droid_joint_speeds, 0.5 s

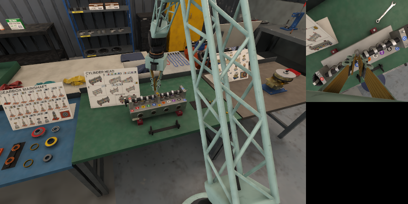R joints 4 39 101 0 41 -149, 810 -49 1028, 0 0 -100, -57 -82 0, 12. Torso joints 186. Base. Head -16 43. Camera 60 187 1621, 70 -20 -68, -28 -96 0

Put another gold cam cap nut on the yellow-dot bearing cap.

[0.01, 0.02, -0.04, 0.00, 0.02, -0.01, 1.00, 0.000, 0.000, 0.000, 0.000, 0.00, 0.00]
